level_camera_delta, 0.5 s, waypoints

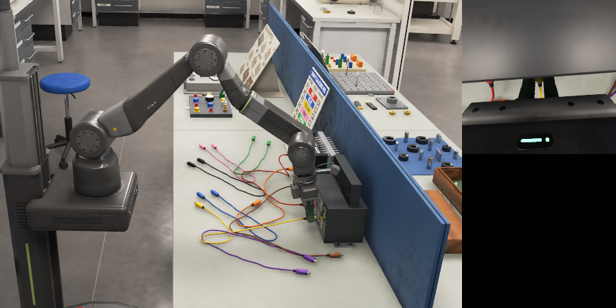R 266 887 1526, 20 98 2, 9 0 -100, 13. Base. Camera 1786, 1 41 91, 100 -3 0

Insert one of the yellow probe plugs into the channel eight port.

R510500500500500499487 B500500500
